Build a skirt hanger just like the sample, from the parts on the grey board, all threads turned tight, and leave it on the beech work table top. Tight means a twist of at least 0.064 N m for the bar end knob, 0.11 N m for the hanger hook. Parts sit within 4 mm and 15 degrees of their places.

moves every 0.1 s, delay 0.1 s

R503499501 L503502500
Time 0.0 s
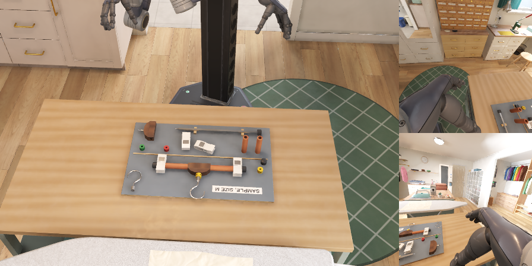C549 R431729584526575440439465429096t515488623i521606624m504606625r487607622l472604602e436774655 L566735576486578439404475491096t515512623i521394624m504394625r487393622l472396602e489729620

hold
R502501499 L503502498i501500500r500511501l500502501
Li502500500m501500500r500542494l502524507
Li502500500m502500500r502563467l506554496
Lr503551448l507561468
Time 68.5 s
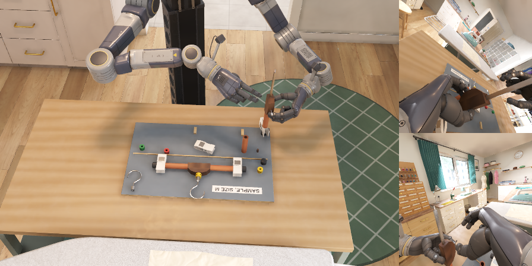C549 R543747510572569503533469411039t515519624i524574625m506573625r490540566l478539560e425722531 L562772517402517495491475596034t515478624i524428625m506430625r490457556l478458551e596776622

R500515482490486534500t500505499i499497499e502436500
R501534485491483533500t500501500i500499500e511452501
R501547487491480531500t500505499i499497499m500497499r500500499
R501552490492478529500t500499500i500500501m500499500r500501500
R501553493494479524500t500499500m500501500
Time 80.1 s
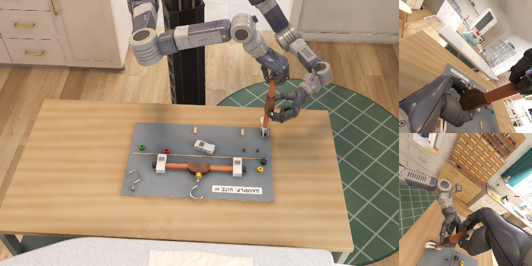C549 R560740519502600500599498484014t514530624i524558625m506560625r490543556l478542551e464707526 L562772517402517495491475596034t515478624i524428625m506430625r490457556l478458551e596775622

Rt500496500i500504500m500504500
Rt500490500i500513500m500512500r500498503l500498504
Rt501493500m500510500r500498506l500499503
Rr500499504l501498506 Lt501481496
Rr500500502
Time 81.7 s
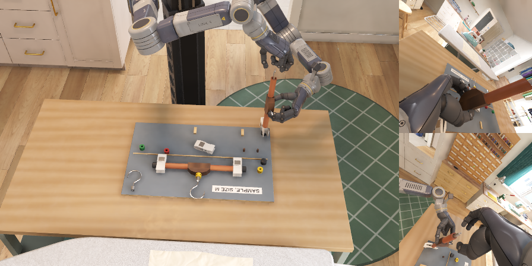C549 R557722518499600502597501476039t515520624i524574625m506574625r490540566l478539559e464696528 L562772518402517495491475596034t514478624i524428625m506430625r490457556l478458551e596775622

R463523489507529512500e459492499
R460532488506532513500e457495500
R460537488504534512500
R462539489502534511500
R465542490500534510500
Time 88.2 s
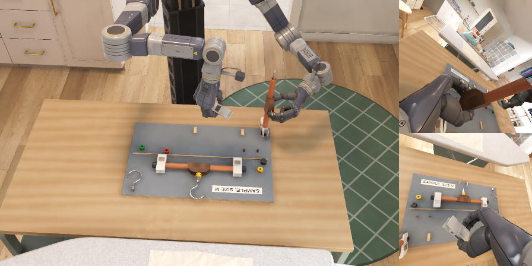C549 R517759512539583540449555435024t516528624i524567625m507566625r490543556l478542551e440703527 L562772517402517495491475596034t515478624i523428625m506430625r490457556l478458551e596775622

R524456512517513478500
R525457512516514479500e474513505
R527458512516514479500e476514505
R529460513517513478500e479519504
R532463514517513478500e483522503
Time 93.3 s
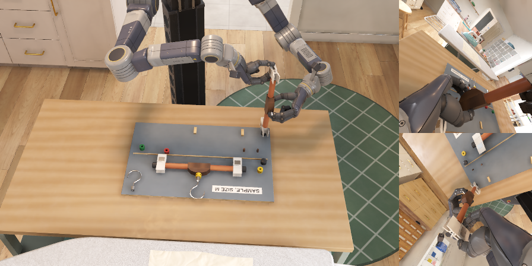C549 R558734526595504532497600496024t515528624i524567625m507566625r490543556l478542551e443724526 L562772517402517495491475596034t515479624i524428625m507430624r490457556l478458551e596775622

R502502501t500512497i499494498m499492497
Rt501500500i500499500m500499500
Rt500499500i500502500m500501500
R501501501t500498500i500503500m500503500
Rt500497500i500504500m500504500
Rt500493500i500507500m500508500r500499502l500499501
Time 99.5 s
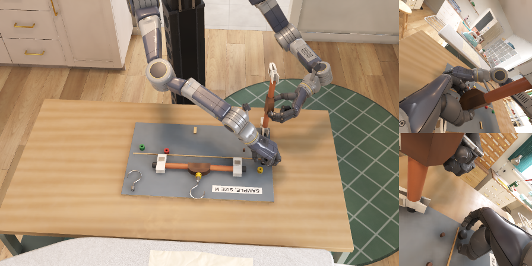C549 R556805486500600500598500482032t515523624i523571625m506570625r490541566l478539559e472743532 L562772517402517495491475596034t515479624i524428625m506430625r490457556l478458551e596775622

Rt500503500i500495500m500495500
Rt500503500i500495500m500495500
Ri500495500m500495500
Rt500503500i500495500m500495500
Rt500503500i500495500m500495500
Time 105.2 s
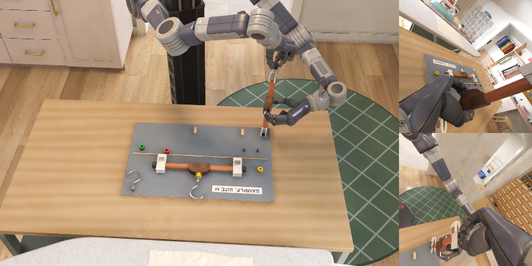C549 R560723521500600500578500563013t516531624i524559626m506558625r490543556l478542551e485703532 L561772518410516540536476590035t515478624i523428625m506429625r490457556l478458551e601759598

hold
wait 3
R502502500
R502503500
R502503500
R502503501
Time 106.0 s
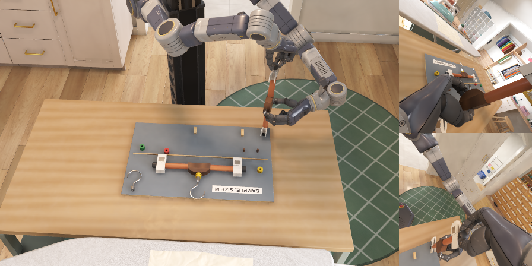C549 R560724520500600500578500563013t516531624i524559626m506558625r490543556l478542551e485703532 L561772518410516540536476590035t515478624i523428625m506429625r490457556l478458551e601759598

R502503501
hold
R502501500
Rt500518494i498490496m499492497
hold
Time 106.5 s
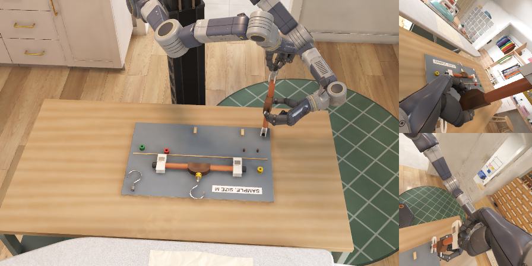C549 R560725520500600500578500563013t516531624i524559626m506558625r490543556l478542551e484704532 L561772518410516540536476590035t515478624i523428625m506429625r490457556l478458551e601759598

hold
R502503500
R502504500
R502504500
R502503501
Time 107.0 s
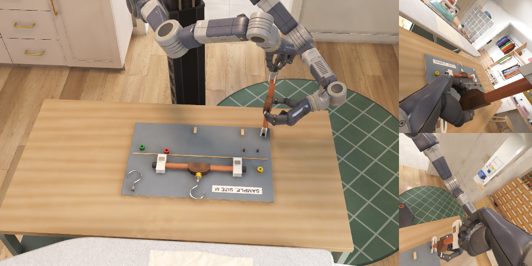C549 R560726520500600500578500563013t514531624i524559625m505559626r490543556l478542551e484705532 L561772518410516540536476590035t515478624i523428625m506429625r490457556l478458551e601759598

hold
R502502500500501501500e480500492
R502502500500510501500
R502502500500522500500
R501502499500532500500
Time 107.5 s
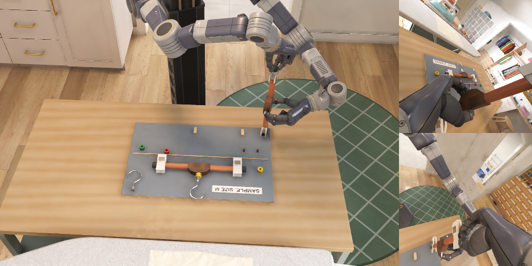C549 R560726521500600500584500554013t514531624i524558625m505559625r490543556l478542551e479705530 L561772518410516540536476590035t515478624i523428625m506429625r490457556l478458551e601759598

R501502499500539500500e449501487
R502502501500543500500
R502502502500543500500
R503502501500542500500
R502502500501543500500e476477501
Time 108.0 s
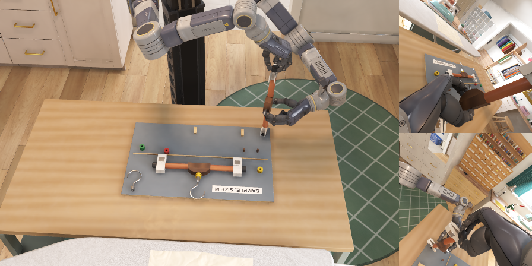C549 R560726520500600500598500482013t514531624i524558625m505559625r490543556l478542551e467699528 L561772518410516540536476590035t515478624i523428625m506429625r490457556l478458551e601759598

R502501501501543500500t503518495
R502502501501542501500
R502502501500542500500e503491504
R502501500500542500500
R503501500501536500500
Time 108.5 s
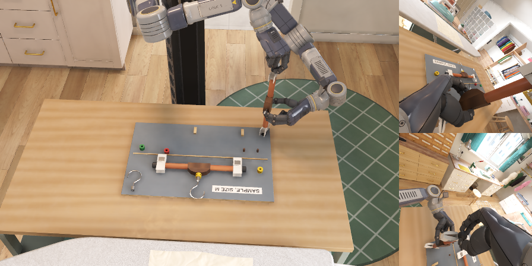C549 R560726520501600500555499417013t515530624i524558625m505558625r490543556l478542551e476689533 L561772518410516540536476590035t515478624i523428625m506429625r490457556l478458551e601759597

R503501500501528500500
R502501500500515500500
hold
R501501501500501501500
hold
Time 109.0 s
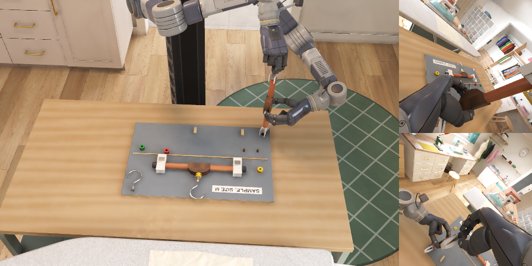C549 R560726520501600500524500403013t515530624i524558625m505558625r490543556l478542551e483688536 L561772518410516540536476590035t515478624i523428625m506429625r490457556l478458551e601759597

hold
hold
hold
R503501501
R504502501
hold
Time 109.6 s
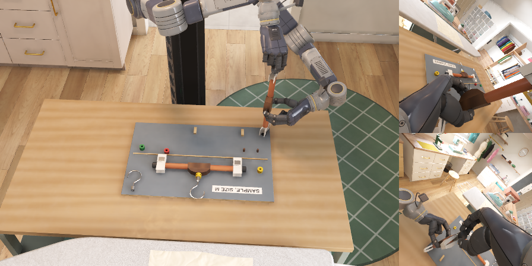C549 R560726520500600500524500403013t515530624i524558625m505558625r490543556l478542551e483688536 L561772518410516540536476590035t515478624i523428625m506429625r490457556l478458551e601759598

hold
Li500507499m499507498
hold
Lt500493499i500504499m500503499
Lt500499500i499500500m501500500
Lt500501500i499498500m501498500
Lt500502500i500497500m500497500
Lt500503500i500496500m500496500
Lt500503500
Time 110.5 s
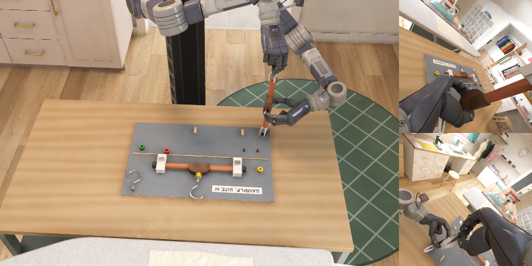C549 R560726520500600500524500403013t515530624i524558625m505558625r490543556l478542551e483688536 L561772518410516540536476590039t514481624i523425626m507427625r490457556l478458551e601759597

Lm500497500
Lm500498500r500501502l500501501
Lr500502506l501502505
Lt501500500r500502505l500502504
L502501500r500503505l501502506
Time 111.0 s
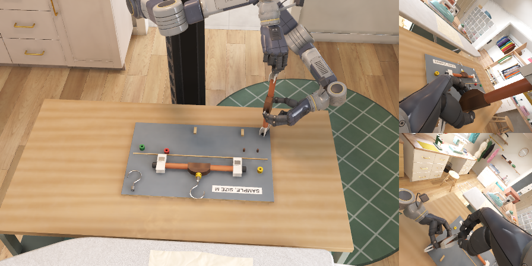C549 R560726520500600500524500403013t515530624i524558625m505558625r490543556l478542551e483688536 L561772518410516540536476590045t514483624i523423626m507423625r490459560l478460555e601759597

L504501499i501500500r500502503
L509500497r500501503l501500504
L515499495l500500502
L517498495499496500500
R502501499 L518498498498490500500r500499501
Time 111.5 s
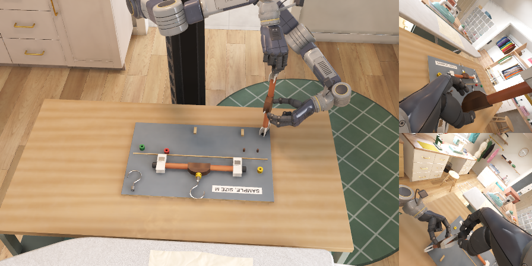C549 R560726520500600500524500403013t515530624i524558625m505558625r490543556l478542551e483688536 L566771515409517538533477591045t515483624i524423626m507423625r490461564l479461559e602756595

R502501499501500500500 L515499504497484500500t500498500i500502500m500501500r500499502
L509500509496478501500t500491499i499505499m500504499r500499500l500500499e498532545
R502502500 L504500513495475502500t500498500i500502500m500501500r500500501l501500500e489538553
Rt502519494i498491497 L501500515494472502500t500491499i499505499m500505499r500500499l500500499
L499500516493470501500t500501500i500500501m499500500r500500501l500500501
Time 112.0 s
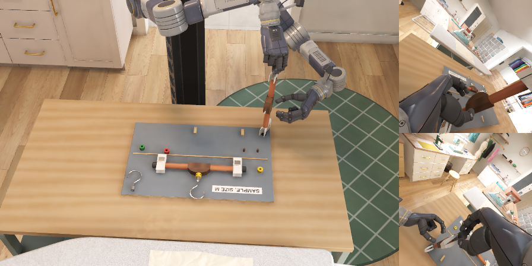C549 R560726520501600500524500403013t515530624i523558625m505558625r490543556l478542551e483688536 L569770519401516495493484598036t515478624i524427625m507426625r490460565l479461559e598774622

L497500517493469501500t500494499i500503499m500503499r500500499l500500499
L496499516493471501500t500504501i500499500m500499501r500500501l500500501
L495500515494474501500i500499500e428523525
L495501513495476501500
L496501511495478502500
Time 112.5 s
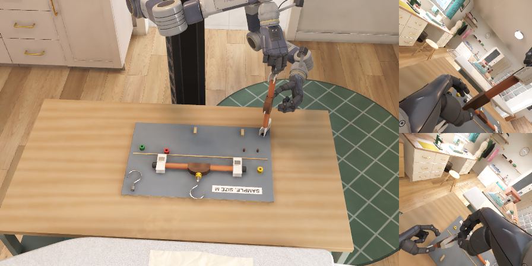C549 R560726520501600501524500403013t515530624i523559625m505558625r490543556l478542551e483688536 L567769524418511444443495582037t515479624i523427625m506426626r490460566l478461560e560790640

L496502509495480501500
L495502509496480501500e410483491
L494502509496479501500e413472495
L492502509495477501500e421463504
L492504508496480501500e439464511
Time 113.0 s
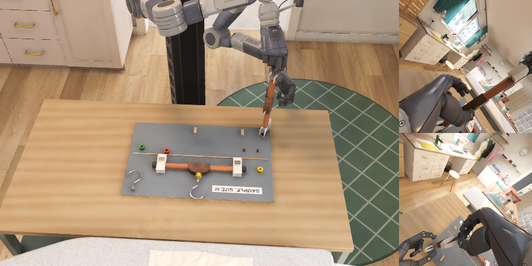C549 R560726519501600501524500403013t515530624i523559625m505558625r490543556l478542551e483688536 L565768528448503414414500552037t515479624i523427625m506426626r490460566l478461560e516780637

L495504507498486501500e461473511
L499504504499493501500e478483508
R503501500 L501503502499497501500
hold
hold
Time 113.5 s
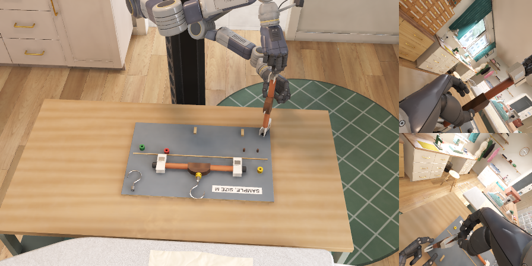C549 R560726519500600500524500403013t515530624i523559625m505558625r490543556l478542551e483688536 L564769529462501408408500538037t515479624i523427625m506426626r490460566l478461560e507774640

L500502501500501500500
hold
Rt501519493
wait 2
L501501499
L500501498
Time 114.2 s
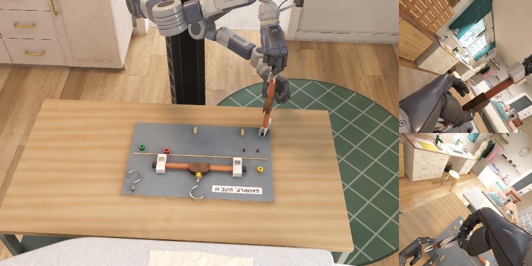C549 R560726519501600500524500403013t515531624i523559625m505558625r490543556l478542551e483688536 L564769529461501408408500539037t515479624i523427625m506426626r490460566l478461560e507774640

L498502496500501500500
L497502493499502500500
L497502490499502500500
L495502489
L495501489500501500500
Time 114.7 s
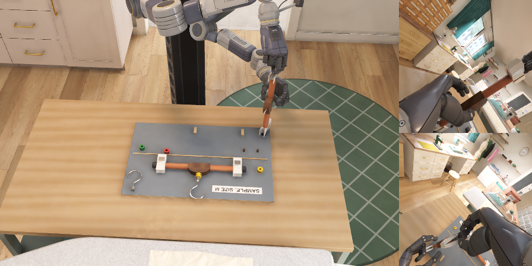C549 R560726520501600500524500403013t515531624i523559625m505558625r490543556l478542551e483688536 L562769524459500409409501541037t515479624i523427625m506426626r490460566l478461560e509776638

L496501490
L498501494
L499502497
hold
hold
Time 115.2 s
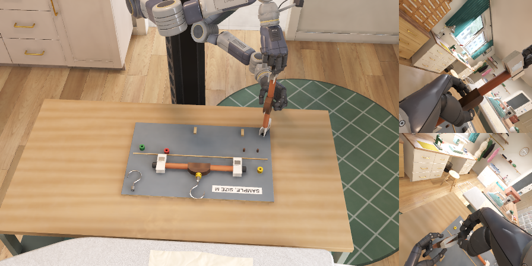C549 R560726519501600500524500403013t515531624i523559625m505558625r490543556l478542551e483688536 L560769520458500409409501542037t515479624i523427625m506426626r490460566l478461560e510777636

hold
Lt500495500i500505500m500506500
hold
Lt500495500i500505500m500506500
Lt500496500i500505500m500506500
Lt500496500i500505500m500506500
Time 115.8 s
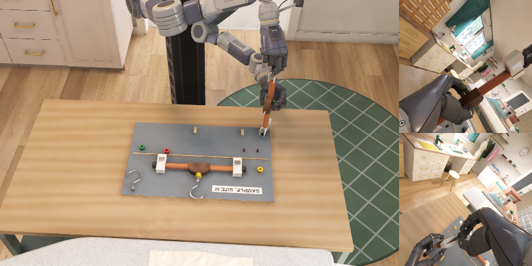C549 R560726519501600500524500403013t515531624i523559625m505558625r490543556l478542551e483688536 L560769520458500409409501542025t515474624i523433625m506434626r490460566l478461560e510777636

Lt500496500i500505500m500506500
Lt500496500i500505500m500501499
Lt500501500i500505500
Lt500490497i499505498m499507497r500500499l501500499
Lt502479493i498509496m499512496r500500497l501500497
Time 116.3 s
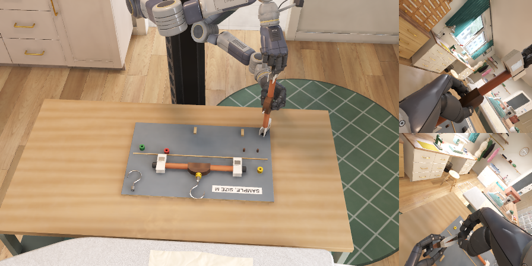C549 R560726519501600500524500403013t515531624i523559625m505558625r490543556l478542551e483688536 L560769520458500409409501542019t515471624i524438626m506437625r490460566l479461560e510777636

Lt503470488i498514494m499515494
Lr500500497l501500497
Rt500519494m501493497 Lm500515494r500500497l501500497
Lr500500497
Lr500500497l500500498
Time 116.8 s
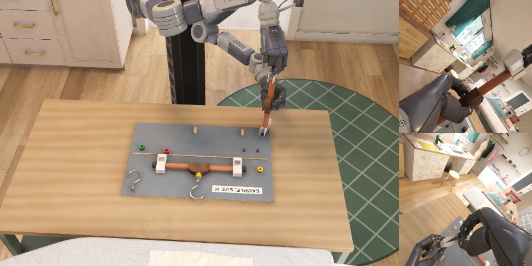C549 R560726520501600500524500403013t515530624i523559625m507559625r490543556l478542551e483688536 L560769520458500409409501542016t516469624i524438625m507438625r491460561l480461555e510777636

Lm498515493r500500497l500500498
hold
Lr500499498l500499498
hold
L501502502
L501502503r499499499l500499499
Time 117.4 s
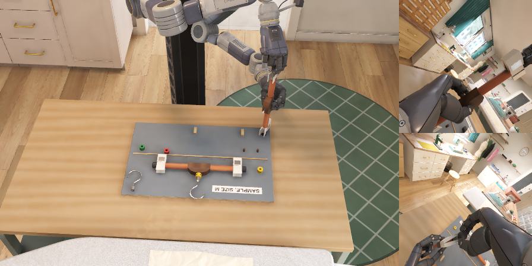C549 R560726520501600500524500403013t515530624i523559625m507559625r490543556l478542551e483688536 L560769520458500409409501542016t516469624i524438625m506438625r491460558l479460552e510777637

hold
L501501502500500501500
Lr500499499l500499499
Rt501515496i499494498m499495498
Rt500505499i500498499m500498499
Rt500499500i500501500m500501500 Lr500498499
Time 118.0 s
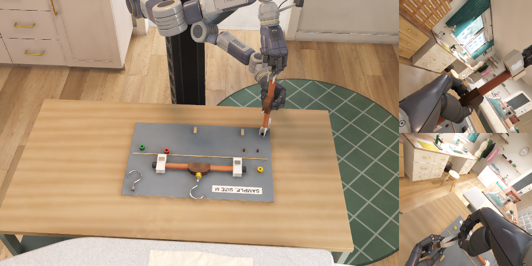C549 R560726520501600500524500403014t514529624i523559625m506559625r490543556l478542551e483688536 L560769520458500409409500542016t515469624i524438625m506438625r490458556l478458551e510776636

Rt500498500i500502500m501502500
Rt500497500i500503500m500504500
Rt500497500i500504500m500504500
Rt500494500i500508500m500509500r500500503l500498503
Rt500496500m500507500r500499503l500499503
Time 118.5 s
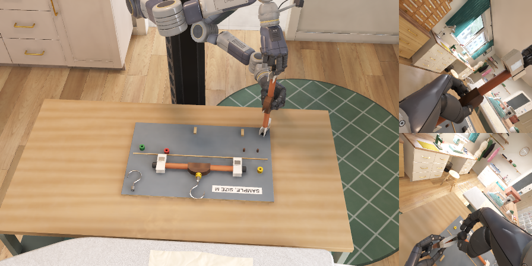C549 R560726519500600501524500403025t514525624i524564625m507565625r490542556l478542551e483688536 L560769520458500409409500542016t515469624i524438625m506438625r490457555l478458550e510776637

Rt501499500i500505500r500498507l501498506
Rt501502500r500499504l501500504
Rl500500503
Rt500501500r500500502l500500502
hold
R503497500r500500502
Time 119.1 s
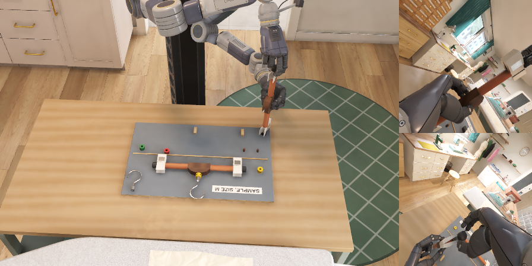C549 R560726519500600501524500403030t515524624i524569625m507569625r490541563l478540558e483688536 L560769520458500409409500542016t515469624i524438625m506438625r490457555l478458550e510776637

R503492500500498500500r500500502l501500501 L501502501500502500500
R503490501500487500500 L502502501500509500500
R503491501500475500500e459510481 L503502500499517500500
R503495500501466500500r500499501l500499501 L504501499499522500500e538521494
R503499500500461500500 L504501498500525500500e552523494
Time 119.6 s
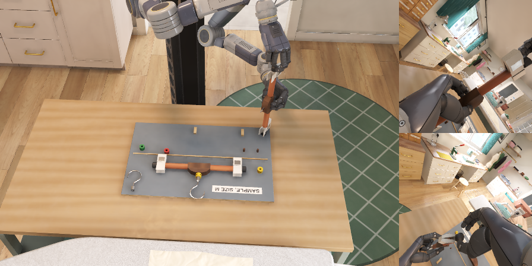C549 R561721520500600501555501416030t515524624i524569625m507569625r490541565l479540559e477691533 L560768520439499421421501561016t515469624i524438625m506438625r490457555l478458550e522784635

R503501500500466500500 L504500499500523500500e561520503
R503501501500476500500 L503503501500516500500e559512513
R503501502500483500500 L501509505501511501500
R502500502500486500500 L501506503501510501500e562499519
R501501501500486500500 L501502498500510500500e560496509
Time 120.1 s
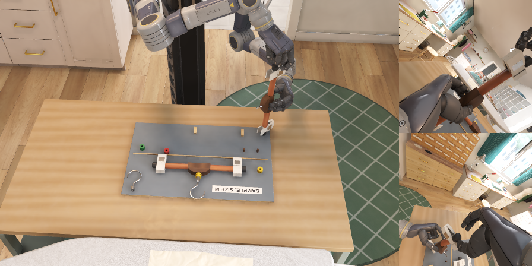C549 R561721520500600501586501449030t515524624i524569625m507569625r490540566l478539560e471697529 L560769522418499442442500582016t516469624i524438625m506438625r490457555l478458550e556790642

R502502499500486500500 L501501495500510500500
R503502499501486500500 L503501497500509500500
R502501501501478500500 L502502499500515500500
R502501503500463501500 L501502498500525500500
R502501502500453501500 L502502496500531500500
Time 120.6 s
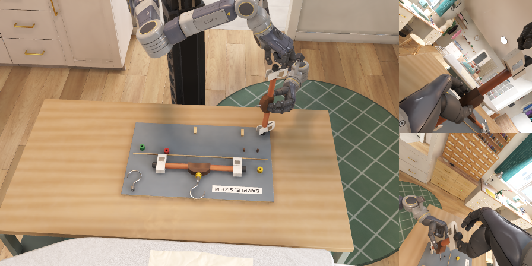C549 R561721520499600501599501490030t515524624i524569625m507569625r490540566l478539560e472703528 L560769521405500469469500595016t516469624i524438625m506438625r490457555l478458550e583784637

R503501501500449500500 L503502495500533500500
R503502501500453499500e511500503 L502501496500531500500
R502501502500462499500 L500500497500525500500
R501499502499475500500 L500500499500516500500t501472489m499516492
R501500502499488500500 L500500501500507500500
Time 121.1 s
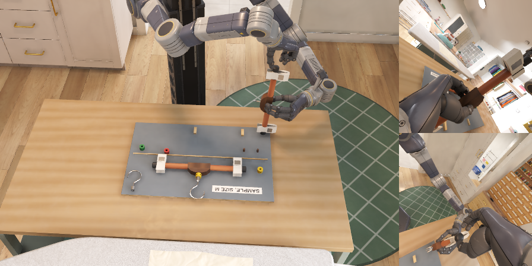C549 R561721521499600501579500561030t515524624i524569625m507569625r490540566l478539560e487703533 L560769520402499519519501598016t516470624i524438625m506439625r490457555l478458550e600769613

hold
hold
hold
L502502500
hold
